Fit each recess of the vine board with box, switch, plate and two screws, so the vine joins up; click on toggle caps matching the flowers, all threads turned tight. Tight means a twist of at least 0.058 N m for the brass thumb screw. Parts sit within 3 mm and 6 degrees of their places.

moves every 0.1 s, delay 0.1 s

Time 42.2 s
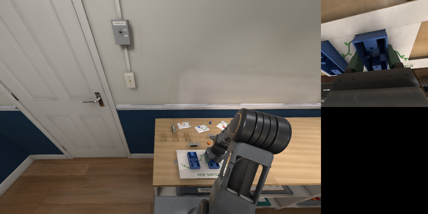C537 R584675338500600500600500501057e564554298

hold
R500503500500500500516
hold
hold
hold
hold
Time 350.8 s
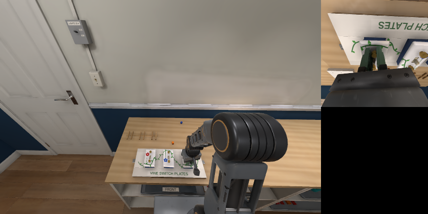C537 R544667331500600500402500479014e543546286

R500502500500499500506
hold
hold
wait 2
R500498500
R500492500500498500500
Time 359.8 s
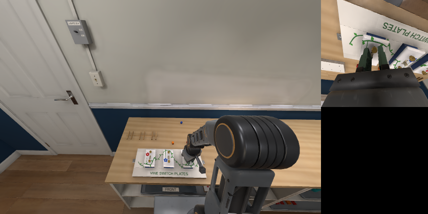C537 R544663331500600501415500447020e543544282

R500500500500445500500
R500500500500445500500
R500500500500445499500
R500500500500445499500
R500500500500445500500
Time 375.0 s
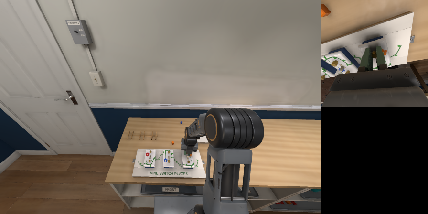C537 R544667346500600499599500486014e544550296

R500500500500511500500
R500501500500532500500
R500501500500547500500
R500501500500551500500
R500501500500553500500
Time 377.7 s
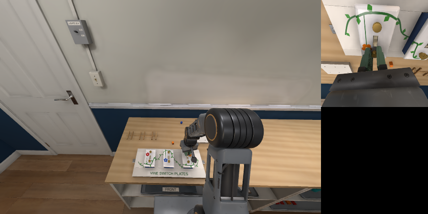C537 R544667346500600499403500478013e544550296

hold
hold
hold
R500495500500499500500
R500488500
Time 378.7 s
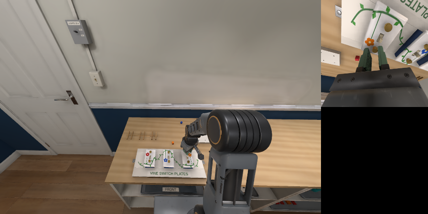C537 R544663346500600500421500438019e544548292

R500501500500461500500
R500505500500473500500
R500512500500487500500
R500512500
R500506499
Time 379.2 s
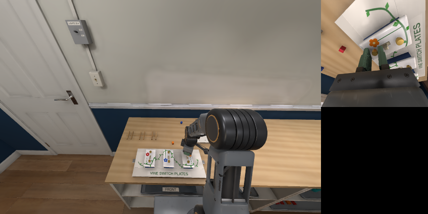C537 R544666346500600500462500408019e544549294

hold
R500500500
hold
R500500500500500500481
hold
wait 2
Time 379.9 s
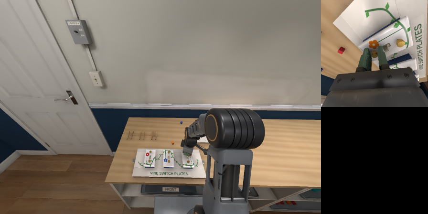C537 R544667346500600500462500408018e544550295

hold
hold
R500500500500513500500
R500501500500535500500
R500501500500550500500
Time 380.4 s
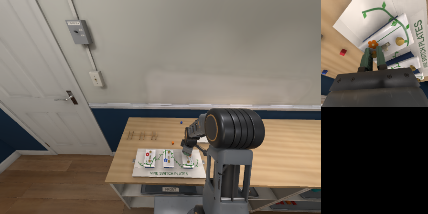C537 R544667346500600500448500414014e544550295

R500501500500555500500
R500501501500543500500
R500501501500520500500
hold
hold
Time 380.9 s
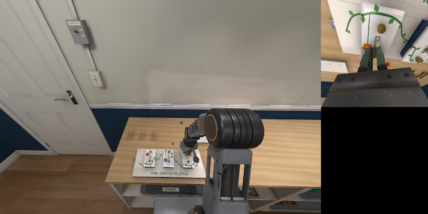C537 R544667346500600500406500467014e544550296

R501501500500500500510
R501501500501500500506
hold
hold
R500498500
R500490500
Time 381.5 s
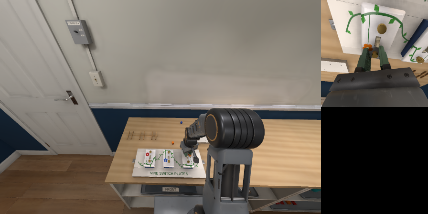C537 R544667346500600501406500467020e544550295

R500483503
R501481515501498502500
R502484530503495503500
R503494542505494504500
R503503550506493505500
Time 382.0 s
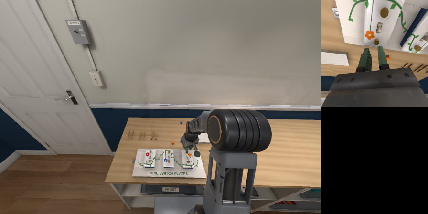C537 R545659352498600503407499464019e544549293

R503508553507493505500
R504509553508493505500
R503509553508492505500
R503509554508493505500
R504509554508493504500
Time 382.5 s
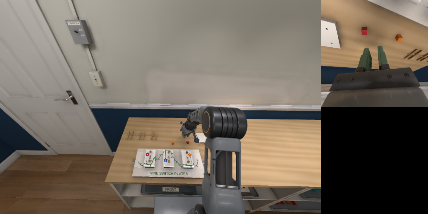C537 R546662381487598514413496451019e547560310

R504508554508493504500
R503508554509493504500
R503508553509493504500
R504508552509493504500
R504508549508494504500
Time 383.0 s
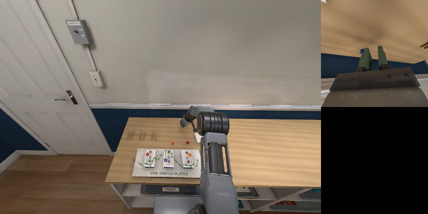C537 R548667410477594525421497439019e551578325

R502506538507495503500
R501504525505497501500
R501502512
R500501504
hold
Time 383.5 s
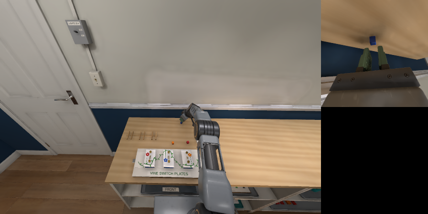C537 R549669428471590532426500433019e553597333

hold
hold
hold
hold
R500500500502492496505
R500500501505482492500
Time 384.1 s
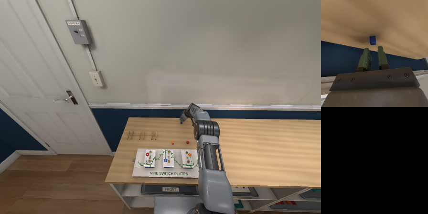C537 R549669428471590532427501432019e553597333

R500501501508472487500
R500501500509463482500
R500500499509459480500
R500501500509457480500
R500501500508457480500
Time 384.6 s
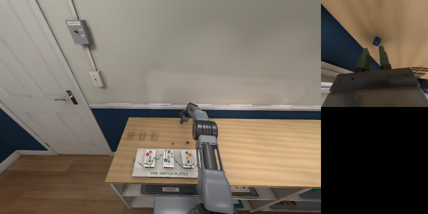C537 R549669428479593531486528405024e552597333

R500500500507457480500
R500500500506456480500
R500500500504457481500
R500501500503457481500
R500501500503456481500
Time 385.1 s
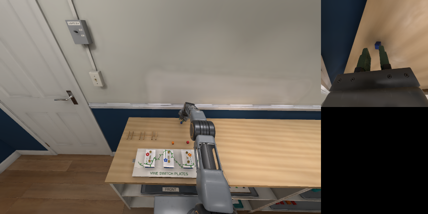C537 R549670428490595528569527433024e549597334

R500500500502455482500
R500500500500456482500
R500500500499456482500
R500500500499455482500
R500500500498455483500
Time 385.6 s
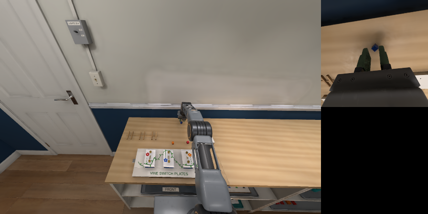C537 R549670428501597526599496512024e546599334

R499500500496455483500
R499501501495456483500
R500501500495456483500
R501500500494455483500
R500499500493455484500
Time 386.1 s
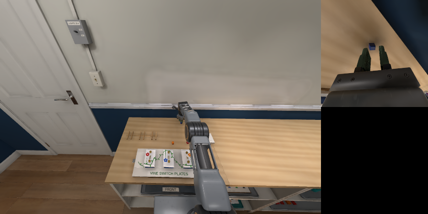C537 R549670428512597523551474582024e544602335

R499500500491455484500
R500501500490456484500
R500500500490457485500
R500500500490459486500
R500500500491468489500
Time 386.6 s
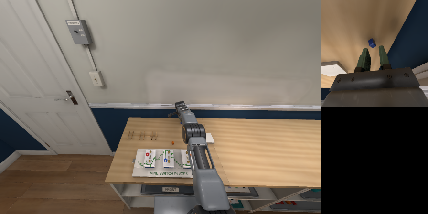C537 R549670428522595520465488593024e541605336

R500500500494479493500
R500500500497489496500
hold
hold
hold
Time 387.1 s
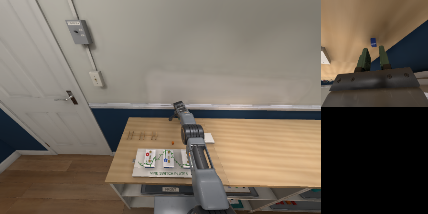C537 R549670428526594520440500580024e540607336

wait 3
R501509501500501501500
R501518501500502501500
R501520500500502500500
R500514500
R500507500
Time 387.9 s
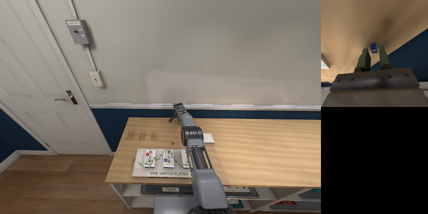C537 R549676429526595519442500581024e540612336

R500503500
hold
hold
R500500500500500500476
hold
hold
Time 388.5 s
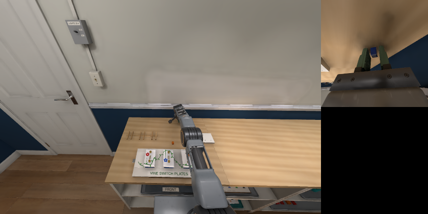C537 R549678429526595519442500581024e540613337

hold
hold
hold
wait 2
R499490498500502500500
R497481493500505501500
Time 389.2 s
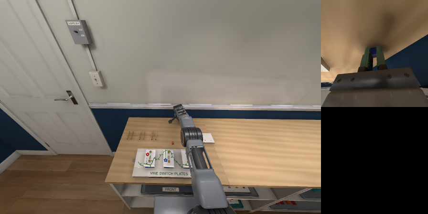C537 R549678428526595519442500582013e540613337

R491479478500515505500
R486483463500525508500
R482486454500532508500
R479490450499535508500
R478491448498536507500
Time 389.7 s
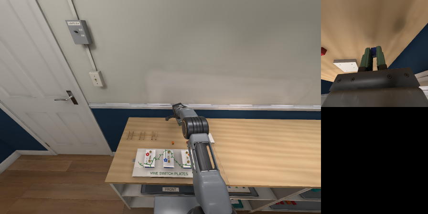C537 R542669411522597510480494598013e538589331

R479491448497537506500
R479492449496537505500
R479492449496537504500
R479491449496537503500
R479491448495537501500
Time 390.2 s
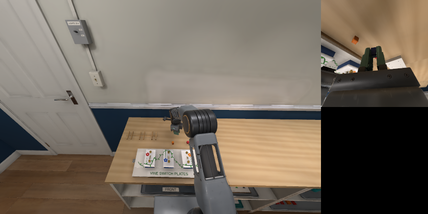C537 R531664383513599493549499587013e535569319

R479491449494537500500
R479491449494537499500
R479491448493537498500
R479491450492536497500
R481491455492532496500
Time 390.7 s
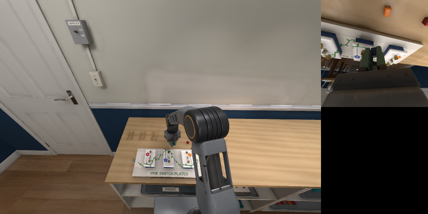C537 R520659354504597477594504535013e533557305

R484493461493527496500
R489500474495518497500
R494506487497510498500
R497506495
R500502498500501500500
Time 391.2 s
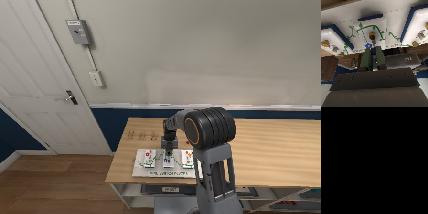C537 R514659339500595468600500499013e531552298

R500500500
hold
hold
hold
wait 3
R501503499499502500500
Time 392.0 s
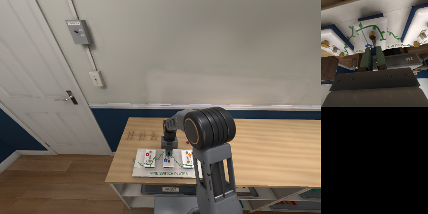C537 R514659339500595468600500499013e531552298

R501506498499503500500
R501506499
R500505501
R500504501
R500504500
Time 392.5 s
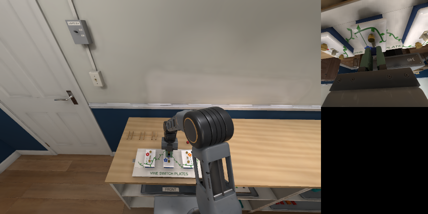C537 R514661339499594467600500496013e531553300

R500506499
R500507500
R500506500
R500505500
R500503500
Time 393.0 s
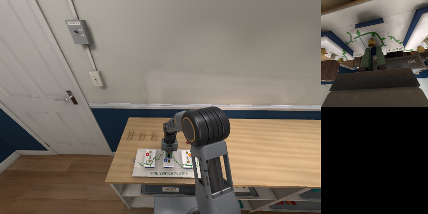C537 R514664339499594467600500496013e531555302

hold
hold
R500504500
R500507500
R500510500
R500512500
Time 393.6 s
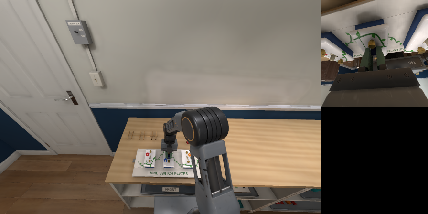C537 R514665339499594467600500496013e530555303

hold
hold
R500508500
R500504500
R500500500
R500497500
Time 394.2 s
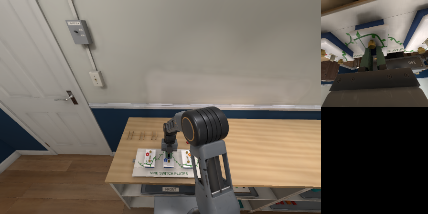C537 R514665339499594467600500496013e530555302

R500496500
hold
R500499500
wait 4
R500502500
R500504500
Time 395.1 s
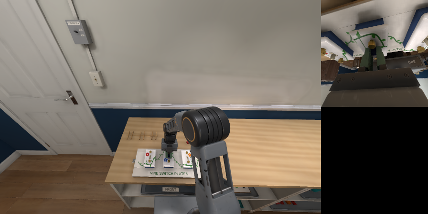C537 R514664339499594467600500496013e530555301

hold
hold
R500501500500500500511
hold
hold
hold
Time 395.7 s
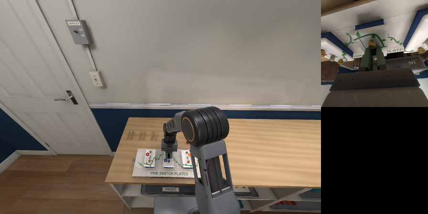C537 R514665339499595467600500496015e530555302

hold
hold
R500498500
R500491500
R500481500
R501469500
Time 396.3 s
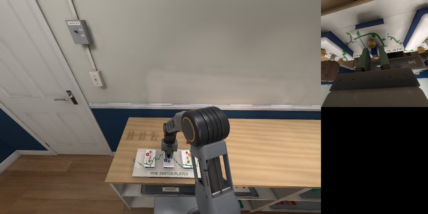C537 R514664339499595467600500496024e531554301

R501464502
R503474509502499500500
R505490518505497501500
R509509528507496501500
R512524535509495501500
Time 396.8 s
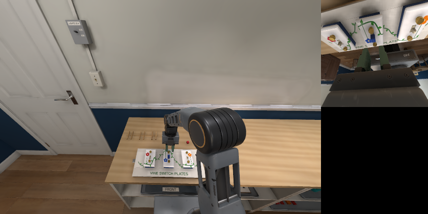C537 R515650343499596471600501498024e533550294

R512531540511494501500
R513532541512494500500
R513532541512494500500
R512530538512494500500
R509522529509496500500
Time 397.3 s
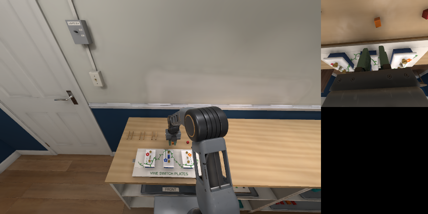C537 R522665364500599490600501509024e534559308

R506514519506497500500
R503508510
hold
hold
hold
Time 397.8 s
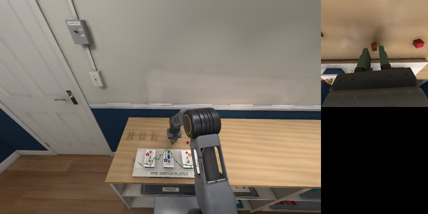C537 R524672373500600499599500514024e534565314

hold
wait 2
R501508500501499500500
R501515500501499499500
R500516500
R499512500
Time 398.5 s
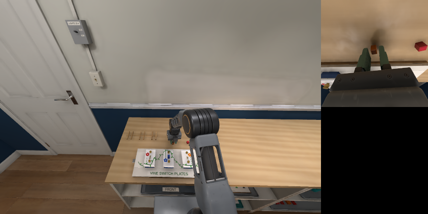C537 R524677373501600500599499515024e534566315

R500506500
R500502500
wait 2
R501500500500500500476
hold
R500500500
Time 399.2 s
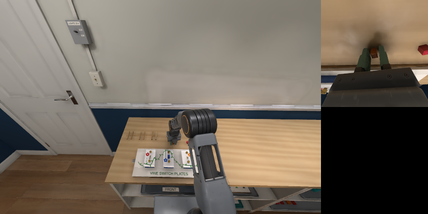C537 R524679373501600500599499515024e534568317

hold
hold
hold
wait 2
R501490498
R503479495
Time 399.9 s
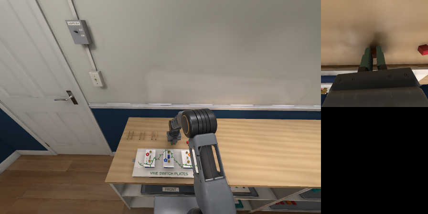C537 R524679373501600500599499515013e534568317

R509472483500502500500
R516471471500504500500
R521473463500506500500
R523476459500507500500
R523477457500506500500
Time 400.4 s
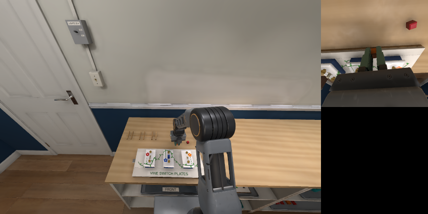C537 R531665362500600501600499509013e538555304

R523479458499506500500
R521484462499506500500
R518491468499505500500
R512503479
R506513491
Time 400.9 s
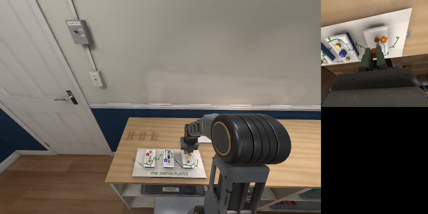C537 R543656340500600501600500498013e543544283

R502511498
R500504499500501500500
hold
hold
hold
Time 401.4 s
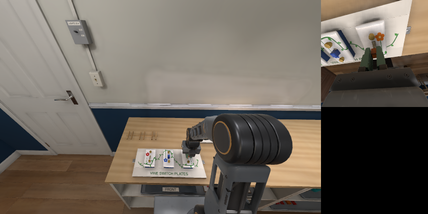C537 R544660338500600500600500497013e543545284

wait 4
R500503500500499500500
R500505500499498500500
R500505500499498500500
R500504501
R500504501
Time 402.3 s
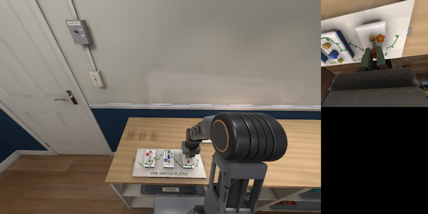C537 R544662338500600500600500499013e543546286

R500504500
R500506500
R500507500
R500507500
R500505500
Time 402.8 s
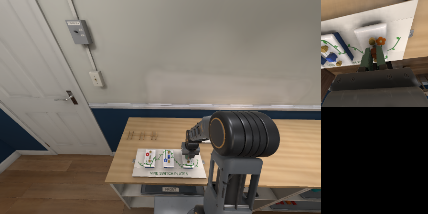C537 R544665338500600500600500499013e543547289

hold
R500501500
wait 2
R500504500
R500507500
R500509500
R500512500
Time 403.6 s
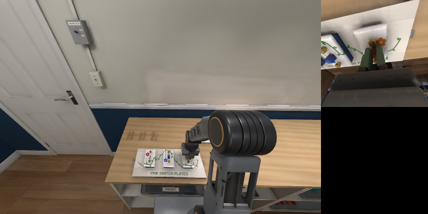C537 R544666339500600500600500499013e543547291

hold
hold
R500507500
R500503500
R500500500
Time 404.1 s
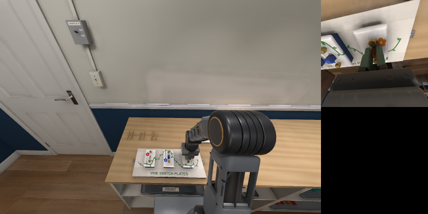C537 R544666339500600500600500499013e543547291

R500497500
R500496500
hold
hold
hold
hold
